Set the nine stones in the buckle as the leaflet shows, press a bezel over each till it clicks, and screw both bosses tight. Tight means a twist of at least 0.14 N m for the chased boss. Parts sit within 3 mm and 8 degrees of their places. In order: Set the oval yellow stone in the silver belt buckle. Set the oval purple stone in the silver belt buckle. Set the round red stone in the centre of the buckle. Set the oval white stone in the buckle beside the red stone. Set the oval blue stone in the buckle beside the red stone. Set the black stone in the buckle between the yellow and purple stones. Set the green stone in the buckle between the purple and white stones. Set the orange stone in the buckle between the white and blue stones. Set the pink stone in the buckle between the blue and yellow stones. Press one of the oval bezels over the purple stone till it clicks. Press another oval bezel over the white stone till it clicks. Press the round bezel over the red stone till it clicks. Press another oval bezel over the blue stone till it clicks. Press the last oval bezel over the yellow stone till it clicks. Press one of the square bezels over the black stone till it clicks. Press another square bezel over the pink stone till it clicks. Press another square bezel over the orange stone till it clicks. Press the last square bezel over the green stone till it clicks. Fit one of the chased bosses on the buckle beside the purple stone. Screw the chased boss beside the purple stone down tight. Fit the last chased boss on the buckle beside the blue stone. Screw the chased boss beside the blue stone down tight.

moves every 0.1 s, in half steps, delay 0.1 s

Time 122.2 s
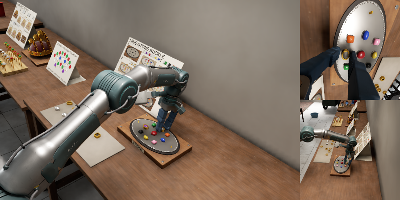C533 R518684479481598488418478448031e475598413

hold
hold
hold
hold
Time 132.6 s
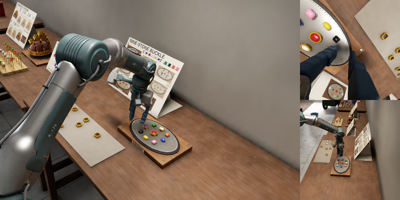C533 R485675486487599504405487528035e456570406

R383494557
R383496557500502503500
R384500555
R384504555502502501500
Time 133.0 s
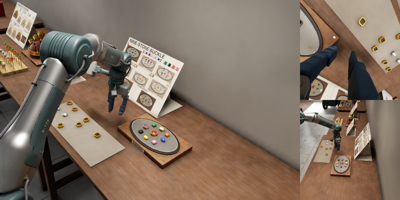C533 R460674499487599504405486529035e444571412

R384504555
R383508554503502502500
R384514555
R387520555502502501500
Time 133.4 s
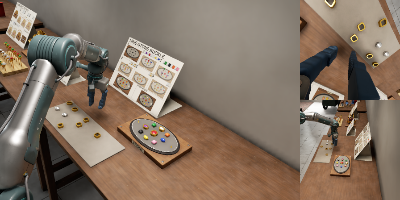C533 R436676511487599505406486531035e432576419

R395526550502502501500
R408532543
R437536529
R465534514
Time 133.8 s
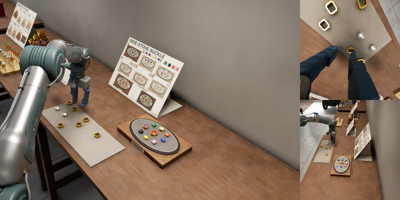C533 R415683521487599505406486532035e422587427

R488518503
R498502499
R501496498
hold
